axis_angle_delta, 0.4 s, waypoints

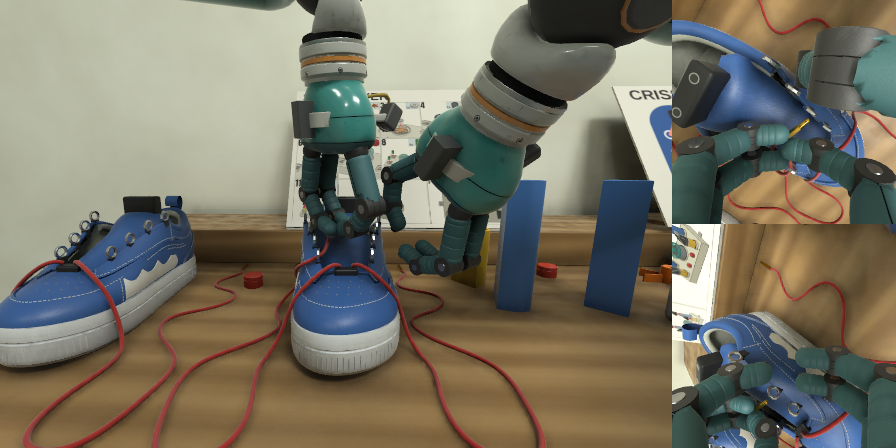R 497 -72 86, 62 28 -74, -61 -41 -67, 18, tips 0 -18 130, 12 17 131, -12 17 131. L 493 -6 93, 15 -5 -99, -83 -55 -10, 0, tips 0 6 130, 12 -4 131, -12 -3 130. Base. Head 0 10. Camera 188 0 159, 98 0 -17, 0 -100 0

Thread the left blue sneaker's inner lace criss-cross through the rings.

right position: 0.0 0.0 -0.1; rotation: 0.51 -0.28 0.82 2.4; thumb: 0.0 0.0 0.0; index: 0.0 0.0 0.0; middle: 0.0 0.0 0.0
left position: -0.2 -0.1 -0.2; rotation: 0.57 0.17 0.80 12.5; thumb: 0.0 -0.2 -0.1; index: 0.0 0.2 -0.1; middle: 0.0 0.1 -0.1
base: 0.0 0.0 0.0
head: 0.1 0.0
